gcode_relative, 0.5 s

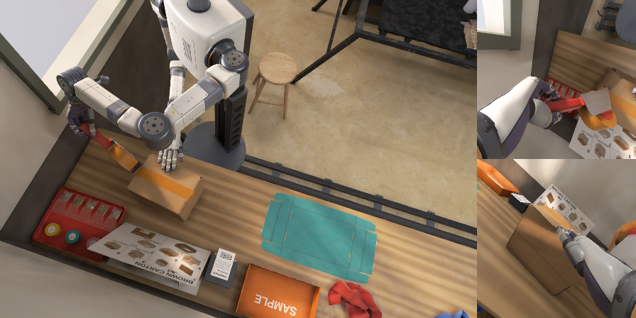R 346 184 944, 25 26 -93, 65 67 36, 29, tips 55 104 75, 27 143 97, 4 153 102, -18 145 97, -40 123 85. L 569 38 1213, 20 71 -68, -24 71 66, 16, tips 9 -31 124, 22 -61 126, 4 -64 126, -12 -52 121, -28 -56 109. Base. Camera 510 734 2241, -28 -26 -92, -79 61 6

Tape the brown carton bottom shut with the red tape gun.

T1 G91 G1 X0.0 Y0.0 Z0.0 A0.0 B0.0 C0.0 S14.5
T2 G91 G1 X-28.2 Y67.5 Z79.1 A-22.1 B-7.2 C5.4 S0.8
T2 M100 (thumb) 3.1 0.3 1.3
T2 M100 (middle) 0.3 1.2 -0.8
